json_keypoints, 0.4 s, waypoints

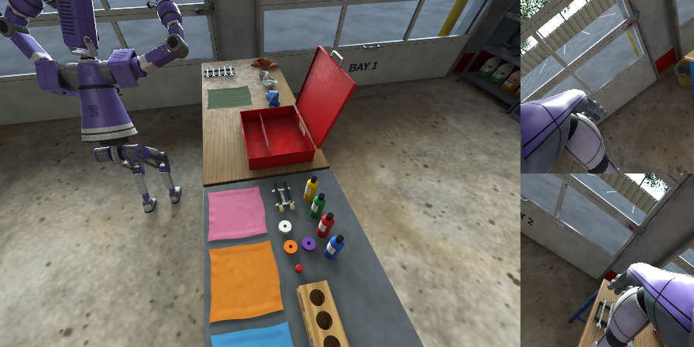R 411 -414 1265, 0 0 -100, 100 0 0, 96, tips 15 -12 123, 21 106 124, 4 106 125, -13 107 122. L 371 119 1332, 0 0 -100, -100 0 0, 96, tips 15 12 123, 21 -106 124, 4 -106 125, -13 -107 122. Base. Camera -1245 -788 1734, 64 -6 -76, -12 -99 -2
{"right": {"points": [410.9, -413.9, 1384.6, 352.8, -413.8, 1264.7, 468.8, -413.9, 1264.6], "thumb": [14.9, -12.0, 123.1], "index": [21.1, 105.7, 124.2], "middle": [4.0, 106.3, 125.3], "ring": [-12.5, 106.7, 121.6]}, "left": {"points": [371.5, 119.4, 1452.3, 313.3, 119.3, 1332.4, 429.3, 119.4, 1332.1], "thumb": [15.1, 12.0, 123.1], "index": [21.1, -105.7, 124.2], "middle": [4.0, -106.2, 125.3], "ring": [-12.5, -106.9, 121.5]}, "base": [0.0, 0.0, 0.000]}

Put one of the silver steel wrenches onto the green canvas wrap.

{"right": {"points": [409.5, -413.4, 1385.2, 351.5, -413.3, 1265.2, 467.5, -413.4, 1265.2]}, "left": {"points": [370.3, 120.1, 1452.4, 312.1, 120.0, 1332.5, 428.1, 120.0, 1332.4]}, "base": [67.3, 0.0, -0.002]}
